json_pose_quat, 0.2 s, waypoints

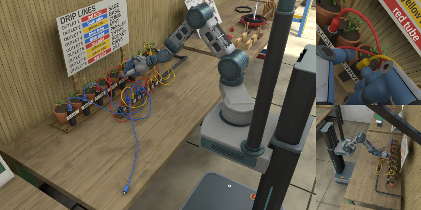R 731 -52 118, 84 29 -46, 30 -95 -4, 20, tips 0 -45 158, -17 0 122, 0 -6 145, 23 0 94. Base. Camera -217 1057 916, 45 -68 -58, -84 -54 -1
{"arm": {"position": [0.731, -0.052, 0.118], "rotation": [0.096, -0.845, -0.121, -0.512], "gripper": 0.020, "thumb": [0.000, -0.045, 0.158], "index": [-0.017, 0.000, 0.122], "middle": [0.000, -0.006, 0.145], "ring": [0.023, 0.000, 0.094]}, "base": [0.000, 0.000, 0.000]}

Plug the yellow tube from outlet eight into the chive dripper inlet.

{"arm": {"position": [0.706, -0.056, 0.127], "rotation": [0.098, -0.845, -0.123, -0.512], "gripper": 0.004, "index": [-0.024, 0.000, 0.113], "middle": [0.000, -0.014, 0.137], "ring": [0.024, 0.000, 0.098]}, "base": [0.000, 0.000, 0.001]}
